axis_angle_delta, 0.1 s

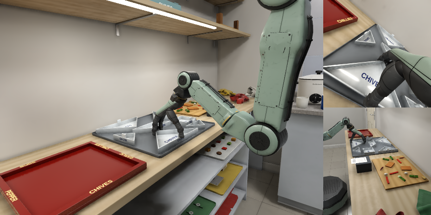R 498 -30 32, -10 0 -100, 100 -1 -10, 115, tips 20 -18 144, 30 130 147, 3 133 147, -16 125 145. Base. Camera -2 628 333, 61 -76 -21, -78 -62 -4

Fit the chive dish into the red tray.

position: 0.1 0.0 -0.2; rotation: -0.07 -0.89 -0.45 0.3; thumb: 0.0 3.0 0.4; index: -0.5 -2.5 0.5; middle: 0.4 -1.8 0.3; ring: 0.0 0.0 0.0
base: 0.0 0.0 0.0
